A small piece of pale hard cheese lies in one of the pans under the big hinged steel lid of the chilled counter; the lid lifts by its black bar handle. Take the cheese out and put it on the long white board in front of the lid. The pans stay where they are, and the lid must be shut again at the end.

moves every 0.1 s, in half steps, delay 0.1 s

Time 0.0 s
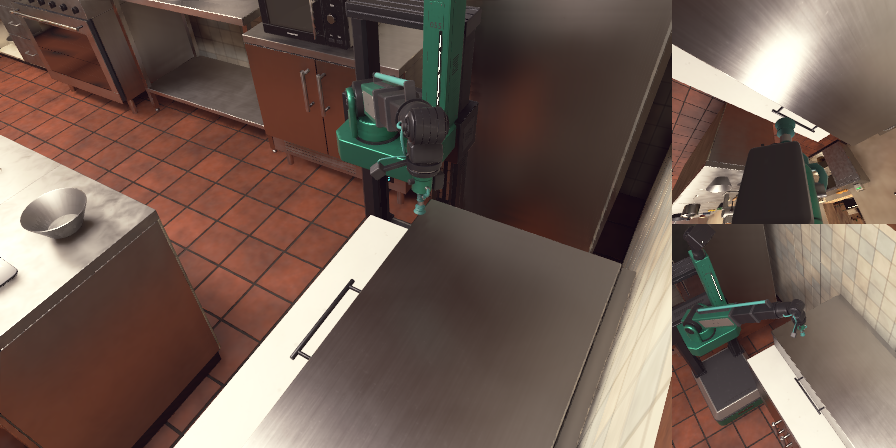C544 R529684448493599485535489407040e530648477

hold
R492506498498502497500
R478516494497506490500
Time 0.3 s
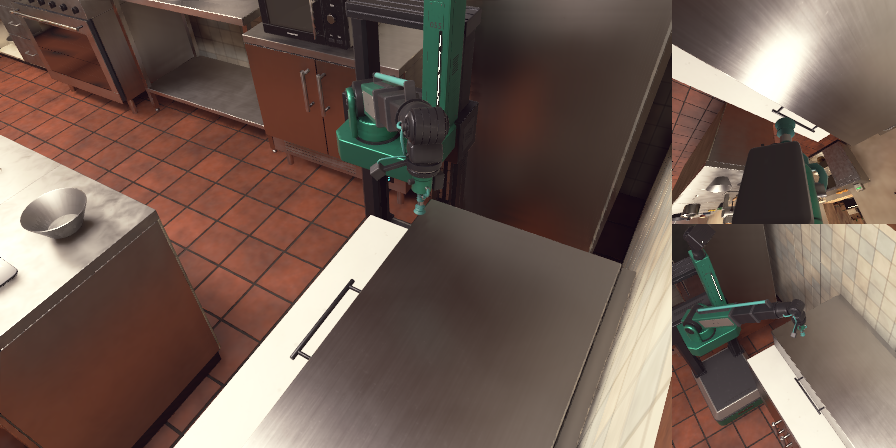C544 R529684448493599485535488407040e530648477

R459530489495510482500
R445544483491512475500
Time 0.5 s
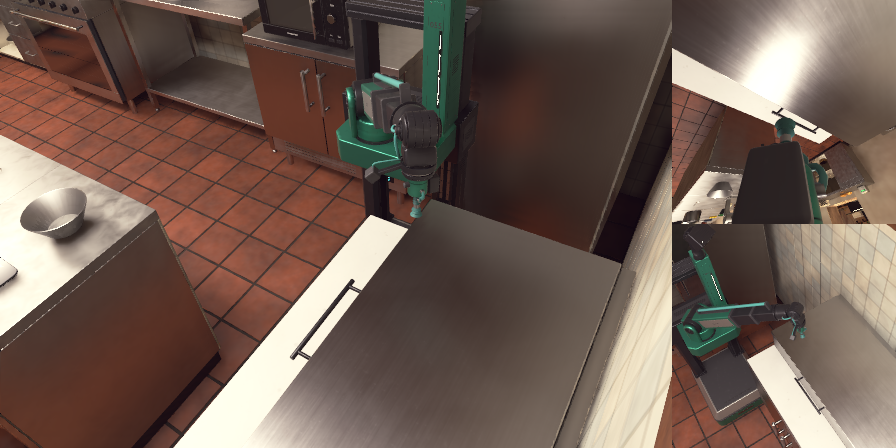C544 R526686447497599484532486406040e527649477

R434554480490514469500
R429556480489516467500
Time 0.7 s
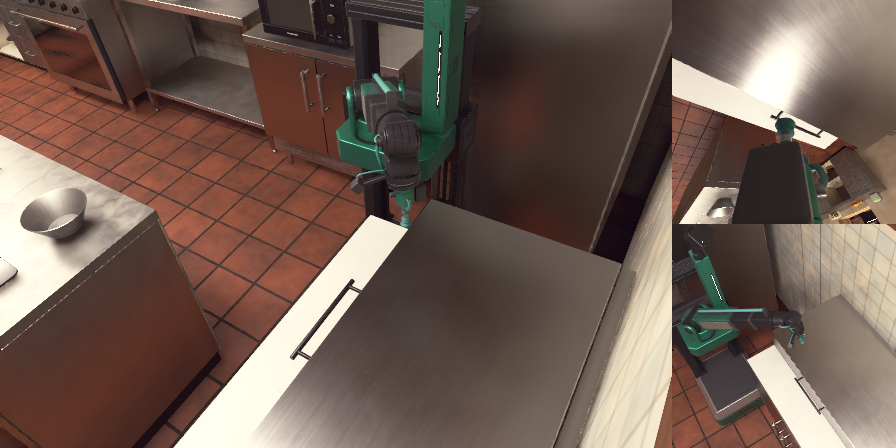C544 R520692445506598480526480406040e519653477

R428556479489518467500
R425558478488518466500
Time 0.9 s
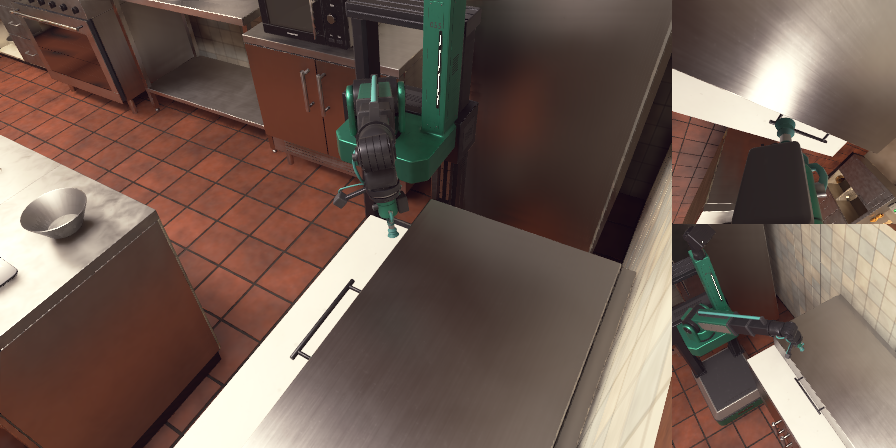C544 R513697443516596476517474405040e509659477

R427558477488518466500
R425558478486518467500
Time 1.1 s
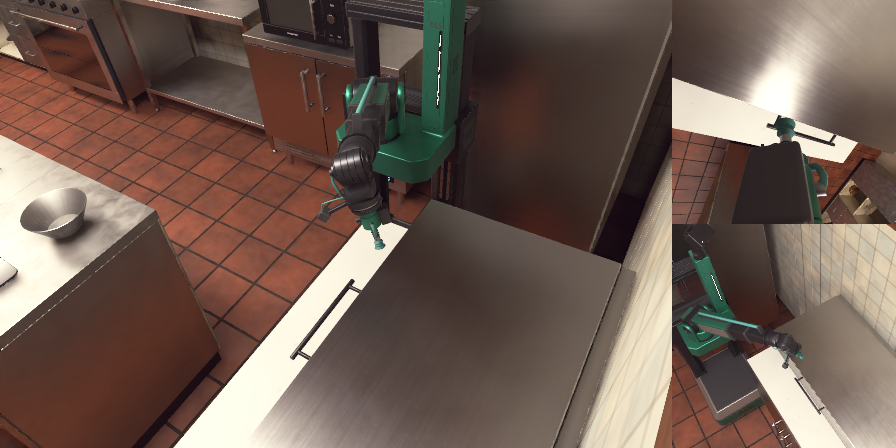C544 R505703440526592471508468406040e499665478

R425556478487518468500
R427556477489518467500
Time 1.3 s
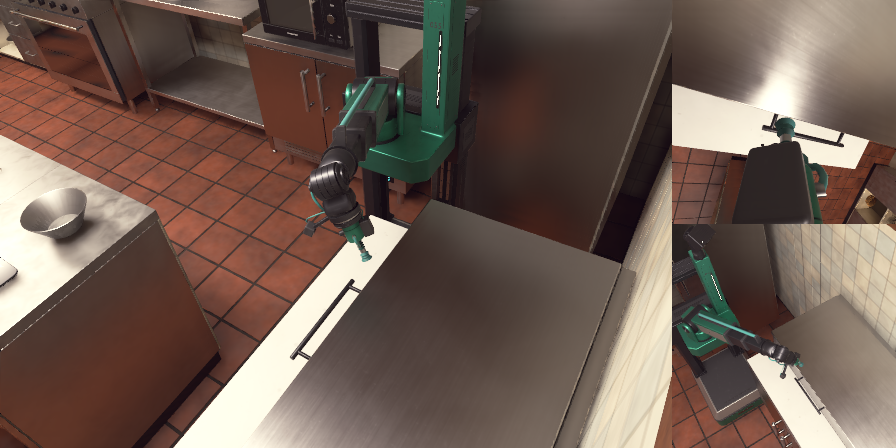C544 R498709438534587465498463407040e489672478

R427558477489518467500
R427558477489518467500
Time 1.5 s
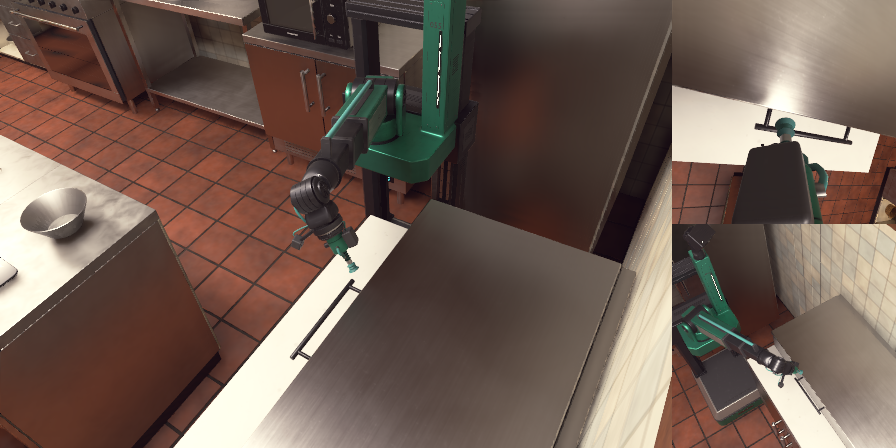C544 R490715436542581459487461409040e479680479

R426558479489518467500
R426556479489516467500
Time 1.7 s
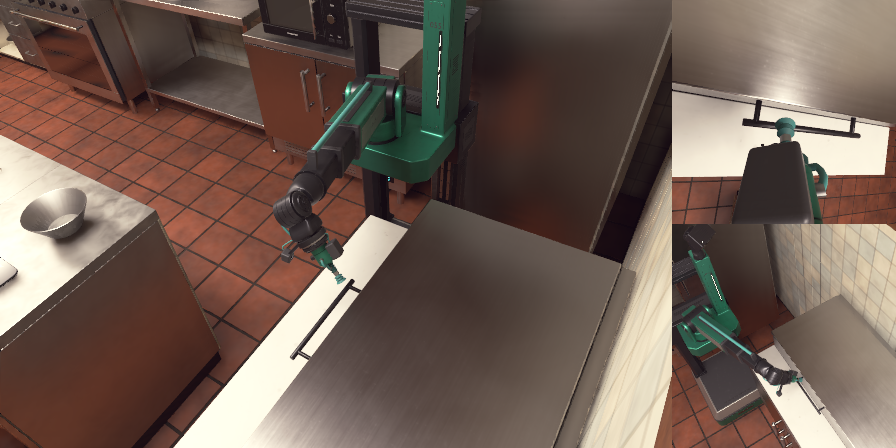C544 R483721433548574453477459412040e470688479

R429554480487516468500
R434552480488516470500
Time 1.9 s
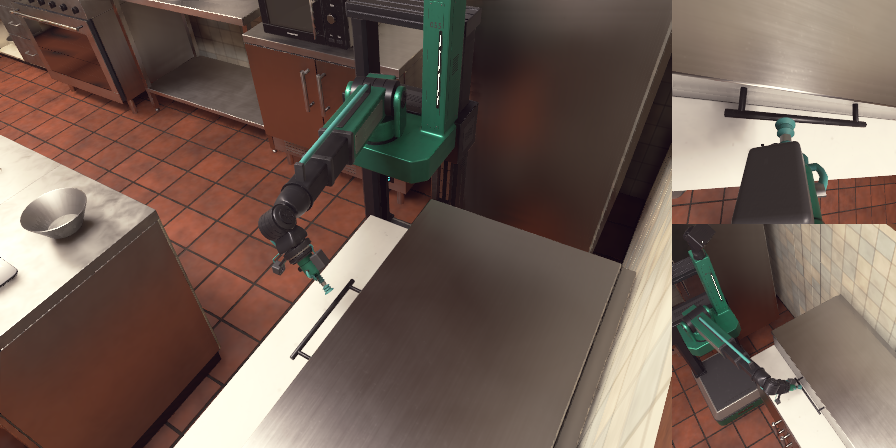C544 R475727431554566447467459415040e461696479

R447542484492514477500
R461530488495510482500
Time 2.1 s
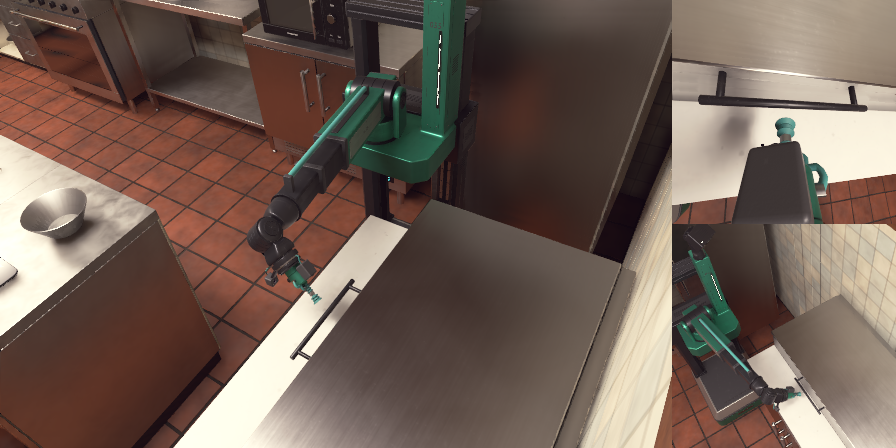C544 R469732429557558442458459419040e453704480

R477518492497506490500
hold
